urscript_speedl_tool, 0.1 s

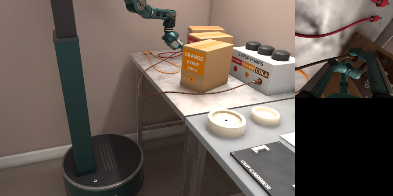R 224 419 1504, 62 79 3, 79 -62 4, 35, tips 0 30 106, 21 12 153, -21 12 153. Base. Camera 1290, 0 45 89, 100 0 0

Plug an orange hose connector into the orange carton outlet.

speedl(in_tool([0.008, 0.020, -0.175, 0.00, 0.05, -0.07]), a=5)
rq_move(195)
set_thumb([0.000, 0.000, 0.000])
set_index([0.000, 0.000, 0.000])
set_middle([0.000, 0.000, 0.000])
set_base([0.000, 0.000, 0.00])
